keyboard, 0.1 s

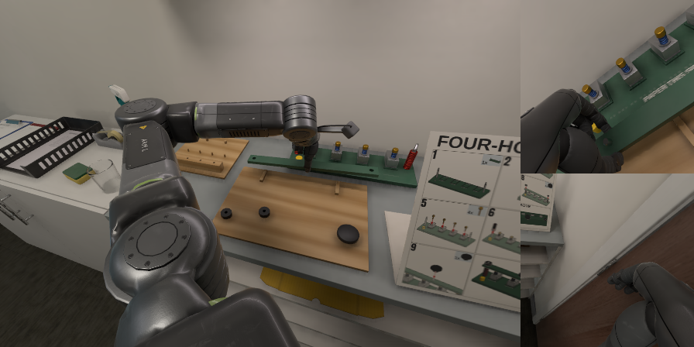R 448 178 -259, 0 100 0, 88 0 47, 96, tips 15 -12 123, 21 106 124, 4 106 125, -13 107 122, -28 104 102. L 109 422 512, 0 100 0, -31 0 -95, 15, tips 15 -25 124, 15 -66 125, 7 -44 66, -10 -40 59, -21 -40 53. Base. Head 62 39. Camera 490, -5 66 75, 100 7 0

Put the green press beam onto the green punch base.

R> d1 L> d18 r10 w9 x14 index 0 1 0 middle 0 0 -2 little 0 -1 -1
